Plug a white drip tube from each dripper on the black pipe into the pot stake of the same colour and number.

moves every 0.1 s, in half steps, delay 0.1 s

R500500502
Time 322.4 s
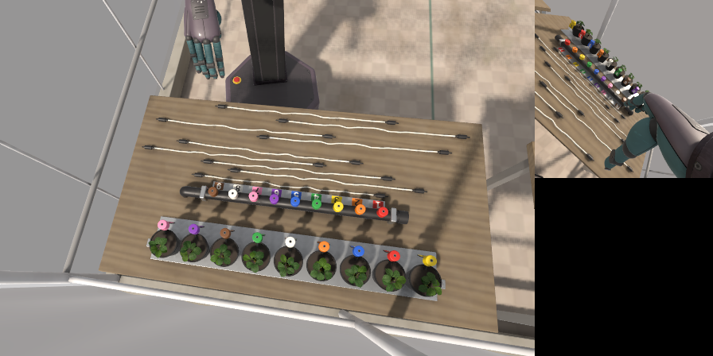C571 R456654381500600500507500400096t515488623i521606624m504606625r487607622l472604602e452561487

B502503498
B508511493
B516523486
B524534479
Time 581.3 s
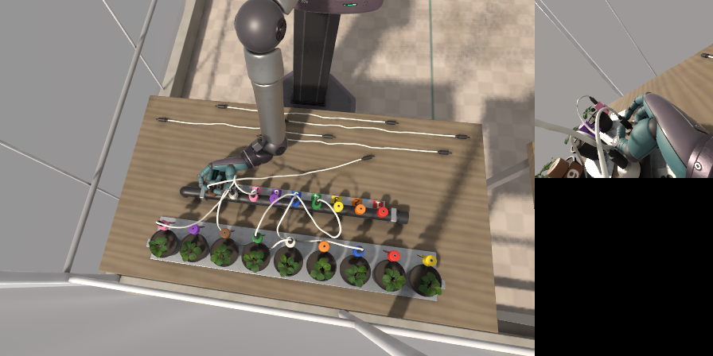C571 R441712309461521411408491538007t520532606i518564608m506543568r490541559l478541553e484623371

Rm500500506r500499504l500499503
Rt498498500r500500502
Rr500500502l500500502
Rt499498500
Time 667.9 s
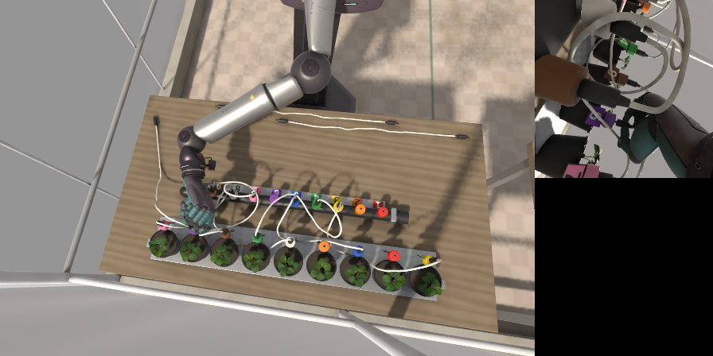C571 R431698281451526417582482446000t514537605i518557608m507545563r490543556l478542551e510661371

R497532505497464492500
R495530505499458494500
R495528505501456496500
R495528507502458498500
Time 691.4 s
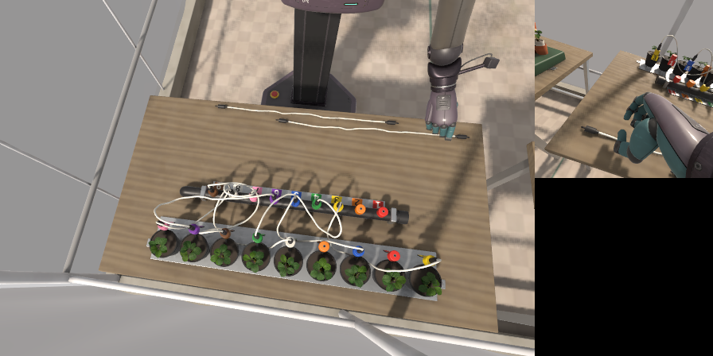C571 R617717356537593491481498402010t517529607i518565608m506544574r490540566l478539560e573587391

R520520501
hold
hold
hold
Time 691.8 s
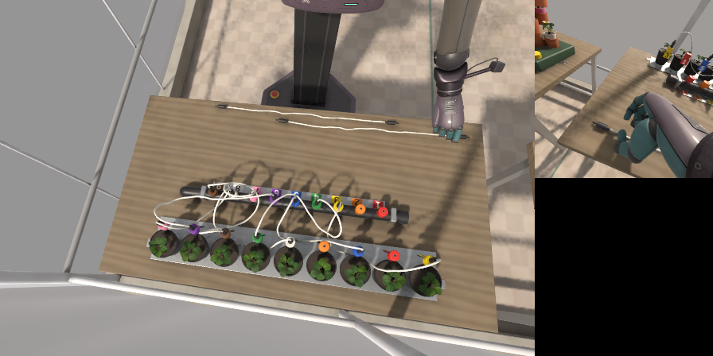C571 R620720356537593494484500401010t517529607i518565608m506544574r490540566l478539560e575589390

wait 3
R512510500
R528520500500498498500
R544532499
R546534497
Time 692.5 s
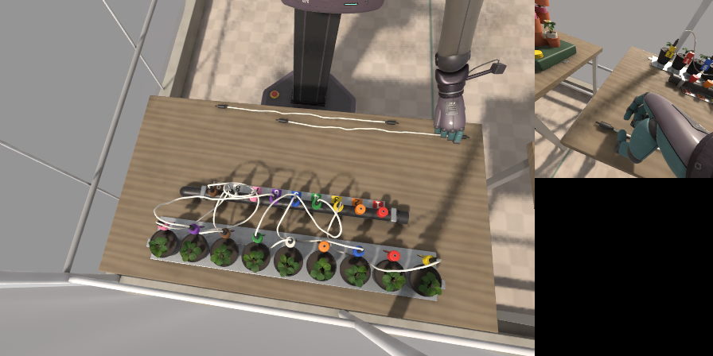C571 R625723355537593494485500401010t517529607i518565608m506544574r490540566l478539560e577593390

R536534498
R522532501
R508528501
R500524502
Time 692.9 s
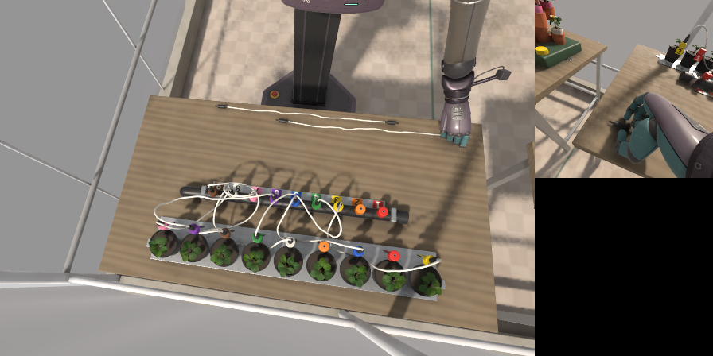C571 R629729355537593494485500401010t517529607i518565608m506544574r490540566l478539560e580600390

R498514502
R498506502
hold
hold
Rt500504500i500495500
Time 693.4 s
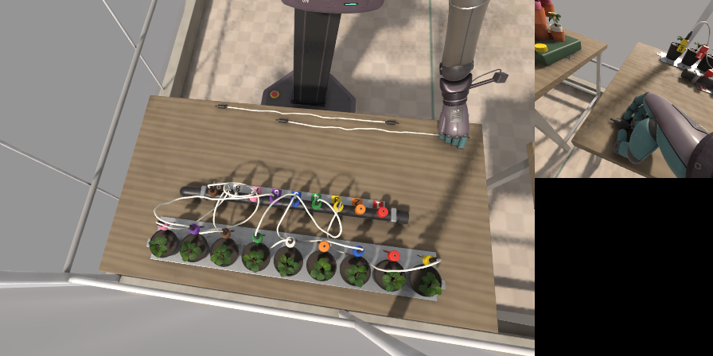C571 R629730355537593494485500401010t517529606i518565608m506544574r490540566l478539560e581601390

hold
Rt500504500i501495500
Ri501495500
Rt500502500i501495500
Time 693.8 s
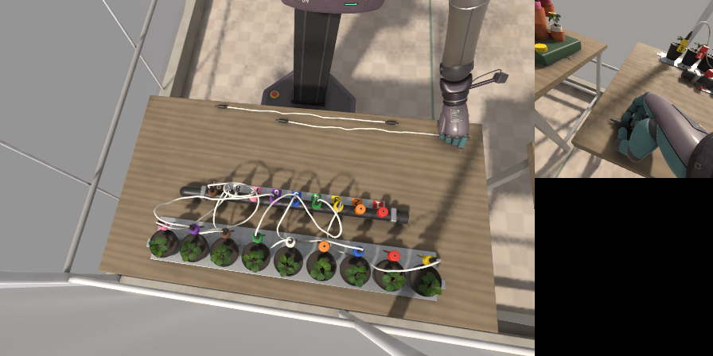C571 R629730355537593494485500401003t518533606i518559608m506544574r490540566l478539560e581601390

Rt500498500i500499500
Rt501510495i502490494m500500499r500501498l501500499
Rt502521487i504481486m500500497r500500497l501500497
Rt504529480i506475479
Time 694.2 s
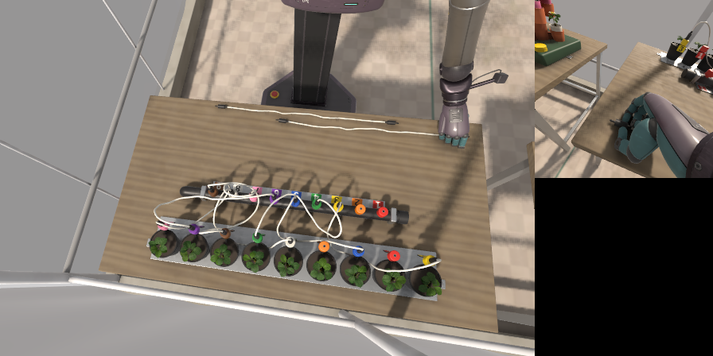C571 R629731355537593494485500401000t518535605i519557607m506544573r490540565l479539559e581601390

Rm500500497r500500497l501500497
Rt504528479i506473478m500500497r500500497
Rm500500497r500500497l500500498
Rt503525482i506475481m500500497r500500497l500500498
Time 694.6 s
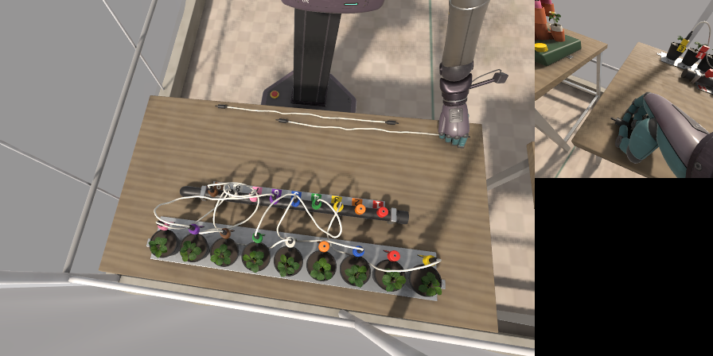C571 R629731355537593494485500401000t518537605i519557607m506544569r490540561l479539555e581601390

Rt504527480i507473478m500500497l500500498
Rm500500497r500501497l500501498
Rm500500497l500501498
Rm500500497l500501498
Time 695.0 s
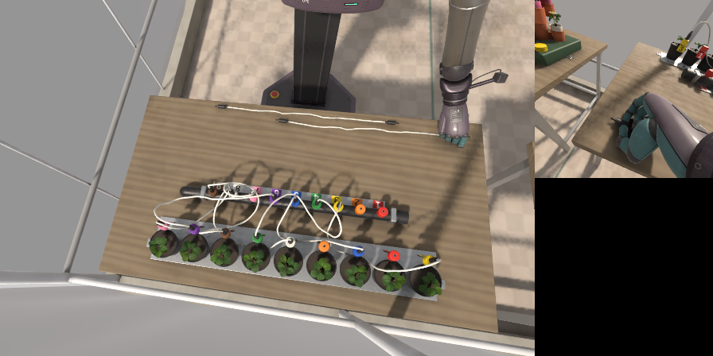C571 R629731355537593494485500401000t518537605i519557607m506544565r490540558l479540553e581601390

hold
R498494500m500501499r500501499l500501499
R498482500
R495472497t504525481i507474479m500501499l500501499
R491466491t503522485i506476483m500501498r499501498l500501499
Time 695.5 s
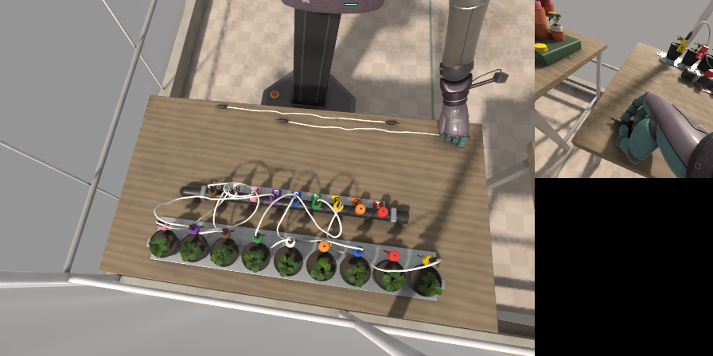C571 R629729355537593494485500401000t518537605i519557607m506545563r490541557l478541551e580599390

R483468482499496504500t502518488i504479486l500501498
R475470472494492515500t502514491i504483490m500501498
R465468455488486526500t501512493i503486492r500502499
R454464438484482537500m500500501
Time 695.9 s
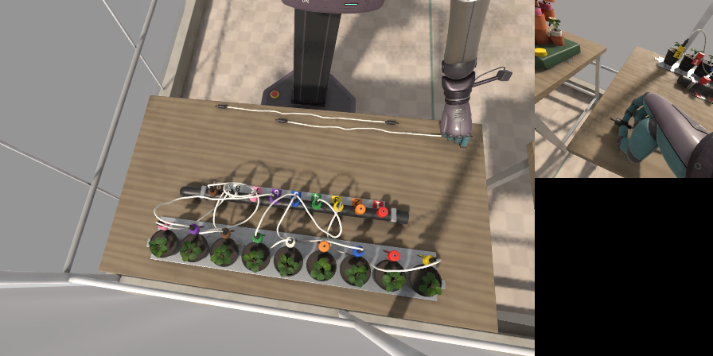C571 R625724350531595493489496401001t518536605i519557607m506546560r490542555l478543549e579594391

R439458421481480544500
R431456410479478546500m500499502r500500501l500499501
R424456405477476548500
R424456403477476548500t502517490i504483489
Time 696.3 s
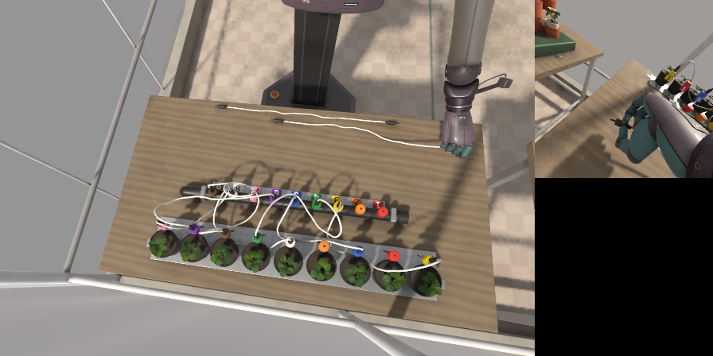C571 R613717334506598484505483402001t518535605i519557607m506545562r490543555l477542550e579590394

R424456403478476550500t502520488i504481487l501500501
R424456405478476550500t503522485i505479484
R424456405478476550500t504525483i506477482
R424456405478476550500t504527480i506475479
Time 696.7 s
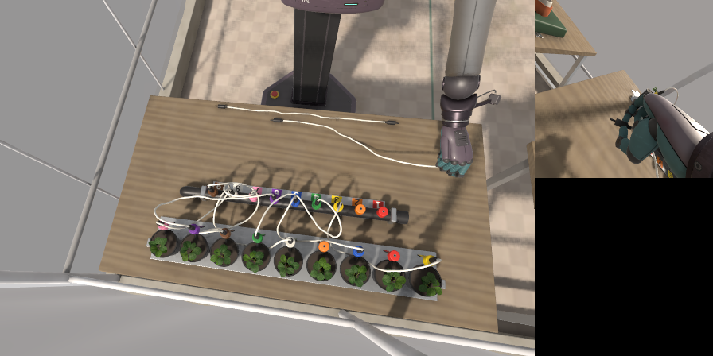C571 R601710319484595472523476406000t518536605i519556607m506545562r490543556l478542551e580589395

R424456405478476550500t505528479i507474478
R424456405476476550500t504528479
R424456405475476548500
R424456403475476548500
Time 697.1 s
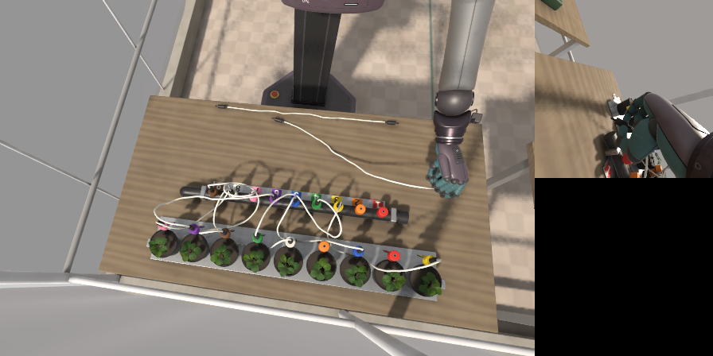C571 R587702301462581456544474414000t518537605i519557607m506545562r490543556l478542551e579592393

R424458403478476550500
R424458405478476550500
R422458405478476550500
R422458405476474550500
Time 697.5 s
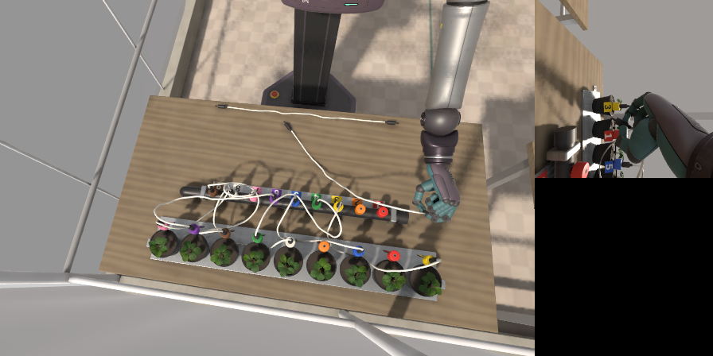C571 R574695283449561440563479425000t518537605i519557607m506545562r490543556l478542551e577598388

R425470411477476546500
R435488419480480542500
R448508437487484530500
R463522457489488522500
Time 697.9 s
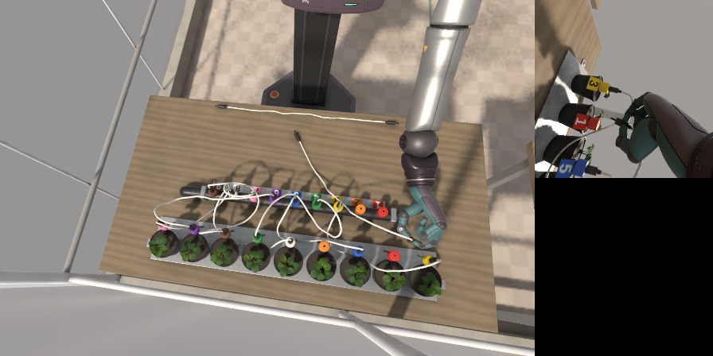C571 R562690267444538426577490437000t518537605i519557607m506545562r490543556l478542551e573607381

R478522477t503524483i506475481
R491516491t502520486i505478484m500501498r500501498l500501499
R496504499t502517490i504482488l500501498
Rt501513493i503485491l500501499
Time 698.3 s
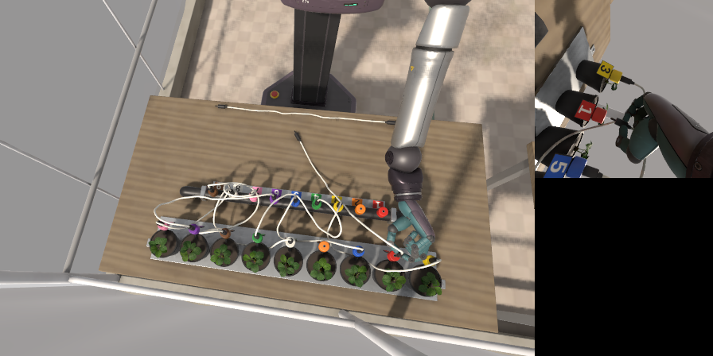C571 R558693262445531423580493440000t518536605i519557608m506546561r490544555l478543550e571612379

R496498503500500500500t501512493i503486491
R498498502t501513493m500499501r500500501l500499501
hold
hold
